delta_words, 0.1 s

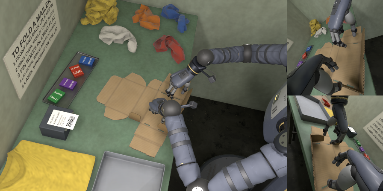R 243 1158 881, -3 100 -1, -91 -3 -42, 46, tips 14 16 125, 24 77 126, 6 77 125, -10 40 66, -22 39 60. L 163 1160 758, 1 100 -3, 27 -3 -96, 36, tips 15 -21 124, 24 -72 125, 6 -72 125, -10 -40 66, -21 -39 60. Base. Camera 1246, 6 80 60, 100 -7 0

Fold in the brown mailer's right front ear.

R right 26 down 1 near 7 cw 9 tipleft 1 open 1t500501500i500500500r500500500l500500500 L right 1 down 1 away 14 cw 9 open 1i500500501m500500500l500500500 B500500500
